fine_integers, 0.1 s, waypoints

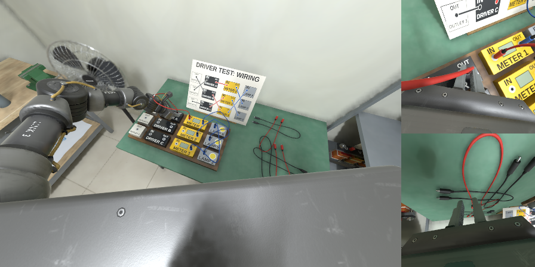R 197 -490 66, 62 -6 -79, 10 100 0, 20. L 638 92 65, 25 -52 -82, -91 -42 -1, 12. Base. Camera 114 -6 733, 49 -4 -87, -9 -100 0
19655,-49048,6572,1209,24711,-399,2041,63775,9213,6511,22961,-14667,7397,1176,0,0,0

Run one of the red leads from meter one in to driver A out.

19794,-48944,3571,1339,24665,-370,2041,63699,9120,6598,23022,-14714,7216,40,3,-5,5
